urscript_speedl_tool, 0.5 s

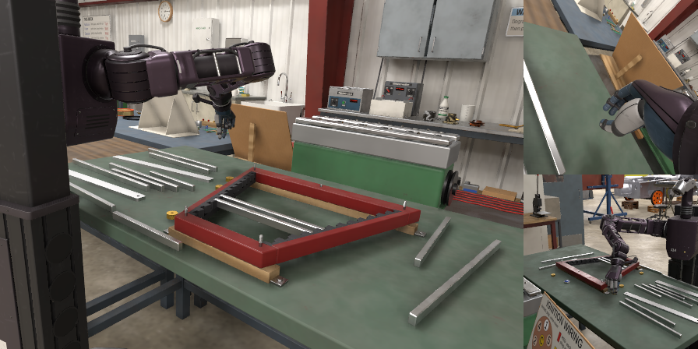R -131 221 1282, 0 100 0, 15 0 99, 15, tips 13 26 104, 20 53 106, 5 53 105, -8 34 55, -18 33 50. Base. Camera 335, 2 27 96, 100 -7 0

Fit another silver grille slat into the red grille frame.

speedl(in_tool([0.154, 0.007, 0.000, -0.01, 0.00, 0.50]), a=5)
rq_move(184)
set_thumb([0.000, -0.004, 0.001])
set_index([0.000, 0.003, -0.002])
set_middle([0.000, 0.004, 0.000])
set_ring([0.000, 0.000, 0.000])
set_little([0.000, 0.000, 0.000])
set_base([0.000, 0.000, 0.000])
